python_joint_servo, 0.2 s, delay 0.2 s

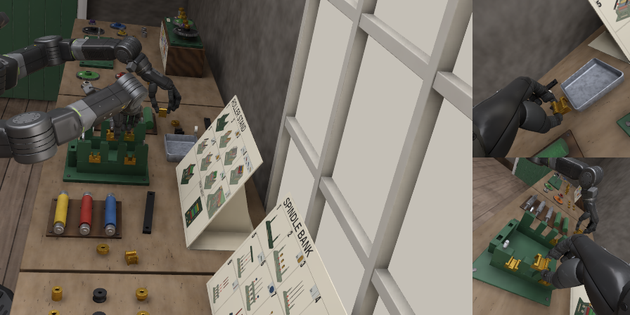R joints 117 8 -89 70 132 -65 -41, 496 135 152, -7 10 -99, -19 98 11, 26, tips 19 36 125, 23 70 128, 4 84 125, -12 84 122, -28 87 109. L joints 100 81 -72 100 72 -65 30, 559 465 109, 13 -1 -99, -98 -14 -13, 27, tips 20 -33 125, 22 -67 128, 4 -84 125, -12 -84 122, -28 -86 109. Torso joints 145. Base. Camera 856 -1422 918, -1 90 -45, 98 9 15
right.servo_j([2.044, 0.132, -1.553, 1.228, 2.303, -1.130, -0.722])
right.gripper.move(0.026)
right.move_thumb(0.019, 0.036, 0.125)
right.move_index(0.023, 0.070, 0.128)
right.move_middle(0.004, 0.084, 0.125)
right.move_ring(-0.012, 0.084, 0.122)
right.move_little(-0.028, 0.087, 0.109)
left.servo_j([1.737, 1.411, -1.249, 1.752, 1.259, -1.136, 0.526])
left.gripper.move(0.027)
left.move_thumb(0.020, -0.033, 0.125)
left.move_index(0.022, -0.067, 0.128)
left.move_middle(0.004, -0.084, 0.125)
left.move_ring(-0.012, -0.084, 0.122)
left.move_little(-0.028, -0.086, 0.109)
torso.move(0.145)
base.move(0.000, 0.000, 0.000)

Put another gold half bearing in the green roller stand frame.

right.servo_j([2.021, 0.107, -1.565, 1.180, 2.328, -1.130, -0.776])
right.gripper.move(0.011)
right.move_thumb(0.022, 0.055, 0.118)
right.move_index(0.021, 0.052, 0.124)
right.move_middle(0.004, 0.085, 0.125)
right.move_little(-0.028, 0.086, 0.109)
left.servo_j([1.725, 1.479, -1.210, 1.795, 1.538, -1.055, 0.172])
left.gripper.move(0.013)
left.move_thumb(0.022, -0.048, 0.120)
left.move_index(0.021, -0.053, 0.124)
